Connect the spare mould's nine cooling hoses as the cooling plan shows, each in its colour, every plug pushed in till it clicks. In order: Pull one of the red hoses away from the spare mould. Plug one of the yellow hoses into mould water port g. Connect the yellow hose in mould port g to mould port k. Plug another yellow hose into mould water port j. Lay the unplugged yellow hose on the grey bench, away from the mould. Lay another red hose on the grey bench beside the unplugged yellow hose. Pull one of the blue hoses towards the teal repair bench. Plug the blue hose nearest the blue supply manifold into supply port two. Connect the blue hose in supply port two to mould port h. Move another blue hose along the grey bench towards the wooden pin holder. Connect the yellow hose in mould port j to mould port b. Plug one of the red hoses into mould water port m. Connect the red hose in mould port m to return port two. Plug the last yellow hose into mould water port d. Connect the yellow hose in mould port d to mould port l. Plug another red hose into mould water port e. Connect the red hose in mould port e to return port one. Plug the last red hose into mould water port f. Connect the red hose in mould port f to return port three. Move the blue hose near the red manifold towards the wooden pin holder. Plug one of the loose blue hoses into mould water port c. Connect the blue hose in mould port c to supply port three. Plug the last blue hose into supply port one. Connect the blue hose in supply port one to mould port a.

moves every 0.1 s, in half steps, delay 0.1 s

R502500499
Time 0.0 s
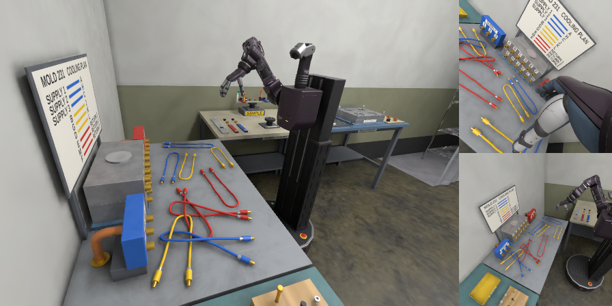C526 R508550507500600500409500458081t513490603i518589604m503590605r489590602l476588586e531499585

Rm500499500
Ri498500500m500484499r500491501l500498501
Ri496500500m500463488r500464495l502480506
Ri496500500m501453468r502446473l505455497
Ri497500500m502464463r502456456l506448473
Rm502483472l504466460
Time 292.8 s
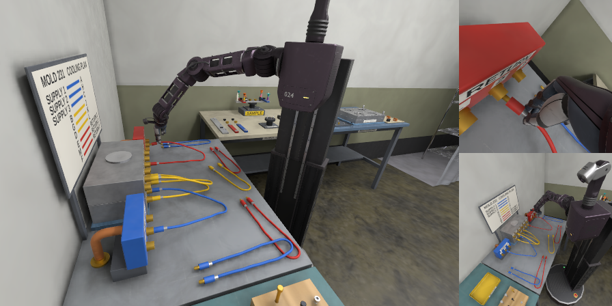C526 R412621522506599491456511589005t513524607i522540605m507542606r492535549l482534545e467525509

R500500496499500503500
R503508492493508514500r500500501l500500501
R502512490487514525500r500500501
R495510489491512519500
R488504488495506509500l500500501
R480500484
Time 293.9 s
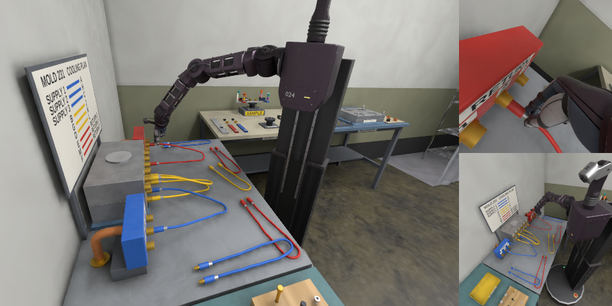C526 R409622520494599486462511592004t509523607i520537604m506540605r492535551l482534547e467528508

Rt505524494i498497499
Rt505525493i498496498m498494497l500500499
R486502482
R490502487498500501500t506519495i501502500m499501498r500499501l501500500
R496502491500500500500t505507498i502511502m501511500r500499502l500500501
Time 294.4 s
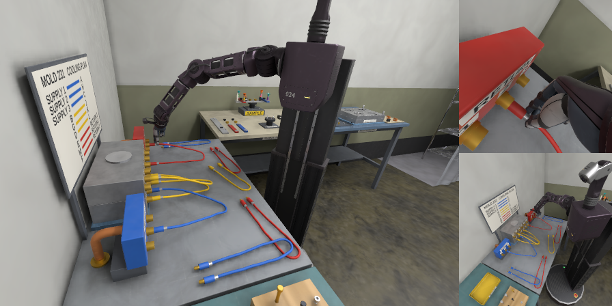C526 R409622520494599486462511592004t507522606i519537604m504539605r492535551l482534546e467528507

R502502495t505499498i502519502m501518500r500498503l500500502
R504500500t505497498i501520501m501517501l500500502
R506498504t506497498i500517500r500500502
R506492504t505498498i499506499m500504500l500499502
R508482503t503500499i499501500
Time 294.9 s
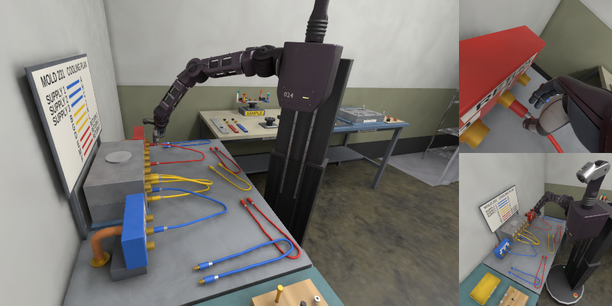C526 R409623520494599486462511592028t512519604i520560605m506558605r492533555l482534549e467527509

R511474500500502500500
R532472489499512498500t499501501
R557474476499522498500
R586484462502534499500
R605496450504542498500
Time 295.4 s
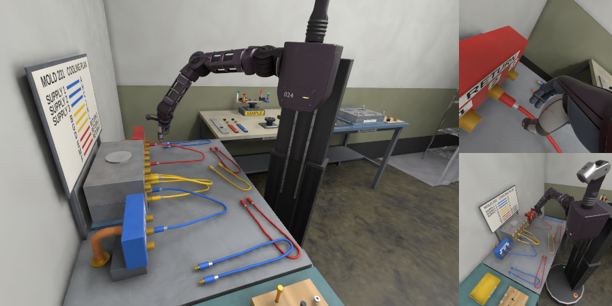C526 R417617518492599486472511595027t513520604i520559605m505559605r492534555l482533550e469520515

R612502442504546498500
R614502442506548498500
R614502442505548496500
R615502443507548495500
R615502443507548495500
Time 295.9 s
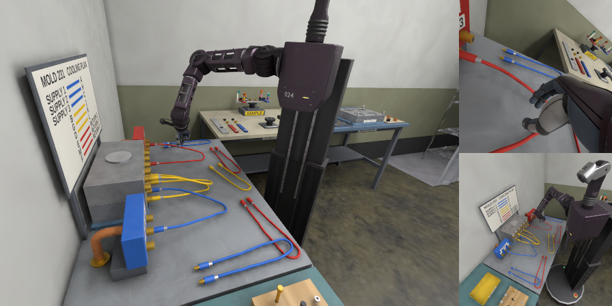C526 R446617504489599494514507599026t513520604i520559605m505559605r492534555l482533550e470519517

R614502442505546496500e485512469
R614502442504548494500
R614502442506548493500
R612506447505546491500
R605514450505544491500
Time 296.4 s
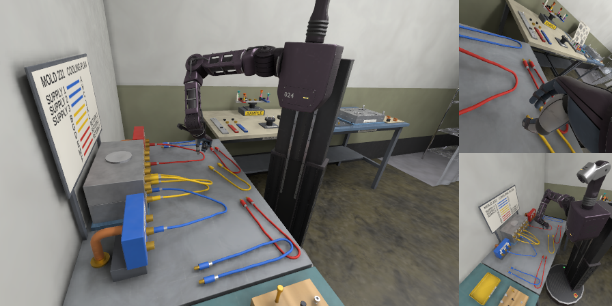C526 R476617489492600503553502585026t513520604i520559605m505559605r492534555l482533550e467523509

R587534455505538491500
R568552465505530491500
R548552476506520493500
R532542484504512494500
R516524491
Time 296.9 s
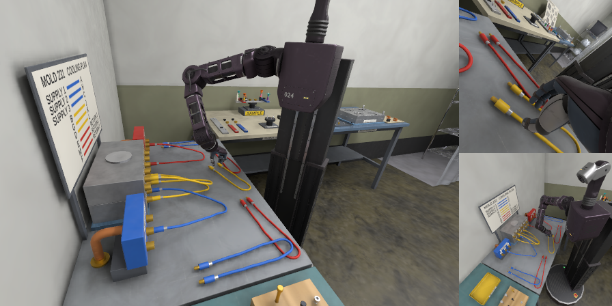C526 R494628480499600509574494567026t513520604i520559605m505559605r492534555l482533550e465533497

R507508497499502498500
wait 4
R500500500
hold
hold
hold
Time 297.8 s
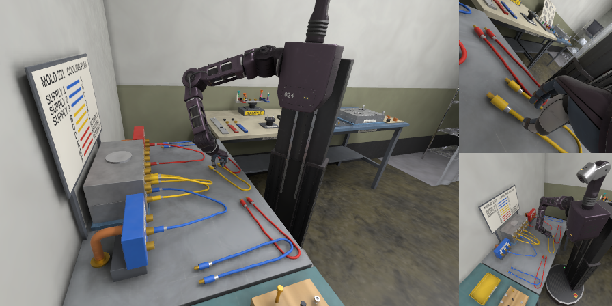C526 R495630479501600509575493566026t513520604i520559605m505559605r492534555l482533550e465536495

R496506506503498501500
R488514514503496503500
R485524521504496505500
R484530524504494505500
R489530515503496503500
R498526505
